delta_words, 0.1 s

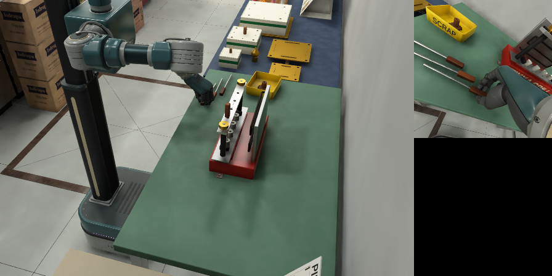R -7 903 1303, 6 99 10, 92 -2 -38, 13, tips 15 30 125, 24 58 126, 6 58 125, -10 40 66, -21 39 59. Base. Camera 918, 0 65 76, 100 -1 0

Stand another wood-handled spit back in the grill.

R up 1 tipleft 1 close 13t501513497i499493499m500499499r500500498l500501498 B500500500
